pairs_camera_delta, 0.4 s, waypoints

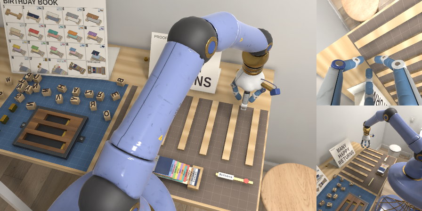R 291 -17 1051, 7 62 78, -97 21 -8, 30, tips 0 -23 146, 20 11 147, -20 11 146. Base. Camera 896, -7 -62 -78

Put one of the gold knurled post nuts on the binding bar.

position x=+1 y=+0 z=+1 rotation rx=-0.1 ry=+0.0 rz=+0.0 grip=+1 thumb thumb_x=+0 thumb_y=+0 thumb_z=+0 index index_x=+0 index_y=+0 index_z=+0 middle middle_x=+0 middle_y=+0 middle_z=+0 | base forward=+69 left=+14 turn_left=+0.1
